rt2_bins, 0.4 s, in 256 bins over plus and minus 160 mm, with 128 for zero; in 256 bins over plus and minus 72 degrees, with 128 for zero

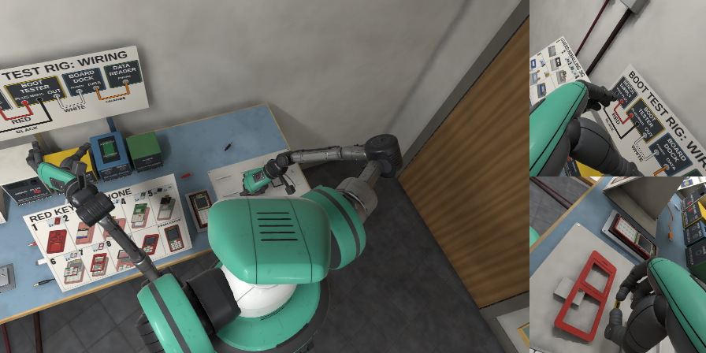R 351 -248 28, 4 0 -100, 26 97 1, 4, tips 18 33 107, 18 59 108, 7 45 63, -10 42 56, -22 42 51. L 541 239 460, 86 -44 -27, -47 -88 -4, 96, tips 15 12 123, 21 -106 124, 4 -106 125, -13 -107 122, -28 -104 102. Base. Camera -148 215 1326, 36 -36 -86, -56 -82 11

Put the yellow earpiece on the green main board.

0 176 203 127 129 130 128 255 128 128 128 128 128 128 128 128 128 128 128 128 128 128 128 128 128 128 128 128 128 0 128 128 128 128 128 128 128 128 128 128 128 128 128 128 128 128 128 128
